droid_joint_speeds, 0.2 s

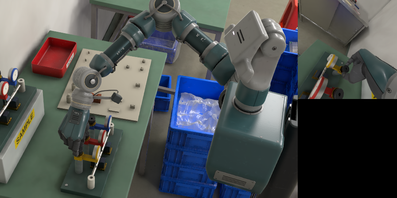R joints 107 29 -123 98 -46 35 130, 496 35 127, 0 0 -100, -2 100 0, 11, tips 15 29 124, 15 64 125, 7 44 63, -10 43 56, -22 42 51. Torso joints 716. Base. Camera 115 884 1183, 16 -73 -67, -95 -29 10

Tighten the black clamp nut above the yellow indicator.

[0.47, -0.16, -0.59, 0.36, -0.23, -0.82, 1.12, 1.00, 0.000, 0.000, 0.000, 0.000, 0.000, 0.000, 0.000, 0.000, 0.000, 0.000, 0.000, 0.000, 0.000, 0.000, 0.000, 0.000, 0.000, 0.000, 0.00]
